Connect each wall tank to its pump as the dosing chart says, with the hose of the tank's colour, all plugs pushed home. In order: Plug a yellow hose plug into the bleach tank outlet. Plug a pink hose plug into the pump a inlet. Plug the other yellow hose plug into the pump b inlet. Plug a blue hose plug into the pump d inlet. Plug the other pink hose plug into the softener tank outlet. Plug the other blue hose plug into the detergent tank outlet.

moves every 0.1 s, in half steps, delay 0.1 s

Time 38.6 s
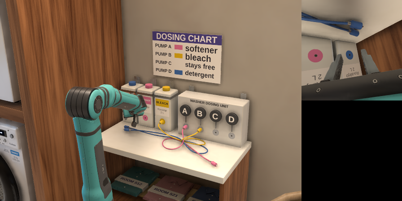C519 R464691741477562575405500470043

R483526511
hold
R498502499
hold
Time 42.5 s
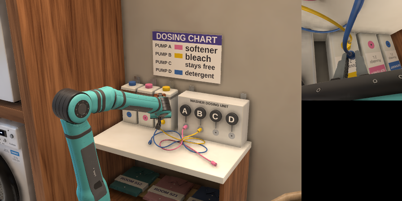C519 R509684716498560580400499498016

R636490420500528498500
R635492420502528498500
R636496420502528498500
R635500420500530498500
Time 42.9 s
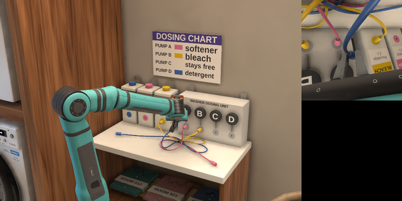C519 R533682701512559580401499515016

R637504422500530498500
R637506421500528498500
R637512425501528498500
R638518424502528499500
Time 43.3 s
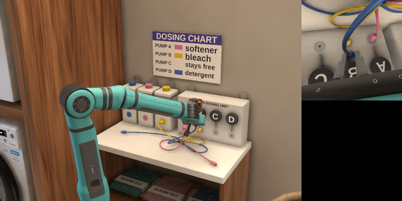C519 R554683689524559578404500529016

R637524426502528499500
R634530431499528498500
R621540442499524498500
R601546456499520498500
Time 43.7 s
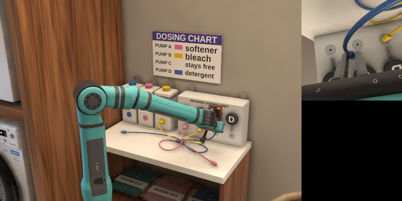C519 R581688675537558572411499546016

R570546473501514497500
R542542489
R518526499499504498500
hold
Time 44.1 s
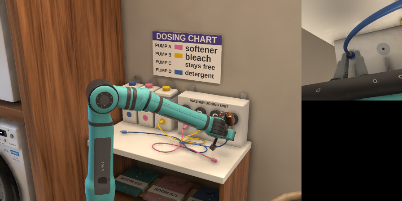C519 R594696671543557570415500553016

hold
R497498499
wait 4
R497496502
hold
